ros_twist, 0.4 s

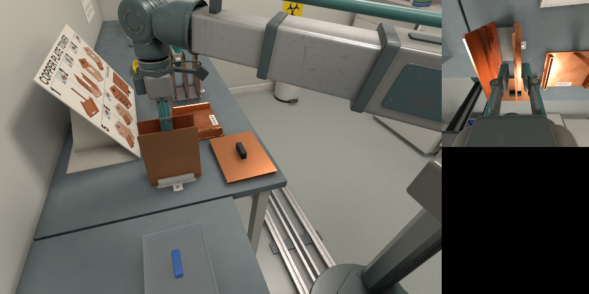R 579 -417 145, 0 3 -100, -1 -100 -3, 23. Base. Camera 583 58 480, -21 -72 -66, -96 28 0

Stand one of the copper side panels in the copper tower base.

twist: {linear: {x: -0.001, y: 0.000, z: -0.001}, angular: {x: 0.00, y: 0.00, z: 0.00}}
gripper: {position: 0.000}
cmd_vel: {linear: {x: 0.000, y: 0.000}, angular: {z: 0.000}}
